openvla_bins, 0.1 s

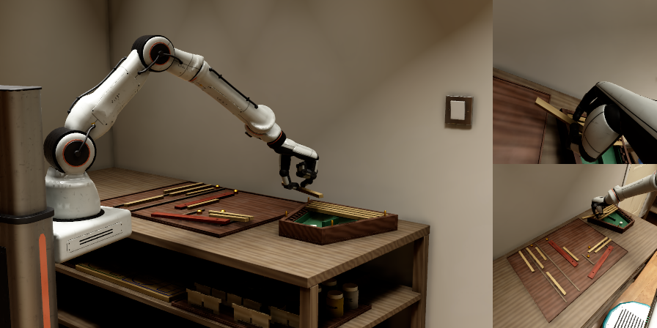R 180 83 2325, 12 96 24, 88 -21 42, 0, tips 24 51 154, 26 80 157, 9 64 89, -14 60 80, -31 59 72. Base. Camera 1414, 0 -98 -18

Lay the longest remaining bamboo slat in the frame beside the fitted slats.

130 129 126 127 126 128 0 128 128 128 128 128 128 128 128 128 128 128 128 128 128 128 128 128 128
